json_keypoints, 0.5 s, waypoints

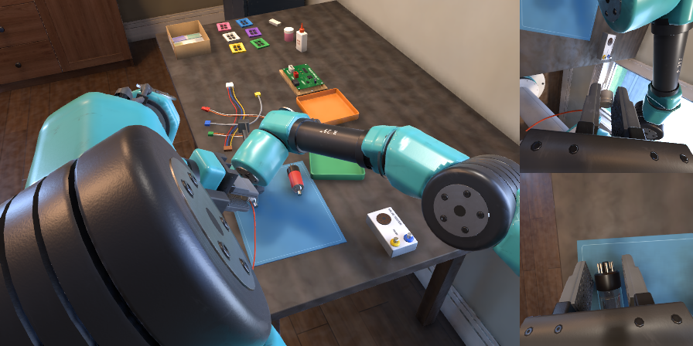R 890 90 28, 58 -1 -81, -2 -100 0, 38. L 667 165 227, 4 -79 -61, 6 -61 79, 17. Camera 222 302 708, 68 -26 -69, -39 -92 -4
{"right": {"points": [819.8, 91.1, 125.3, 890.4, 118.9, 27.9, 889.3, 60.7, 27.9]}, "left": {"points": [661.4, 260.5, 299.8, 667.8, 154.3, 241.5, 665.7, 176.7, 212.2]}}

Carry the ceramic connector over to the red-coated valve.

{"right": {"points": [819.6, 91.2, 127.1, 890.2, 126.6, 29.6, 888.7, 53.0, 29.6]}, "left": {"points": [661.5, 260.5, 299.8, 667.4, 159.3, 234.9, 666.2, 171.6, 218.8]}}
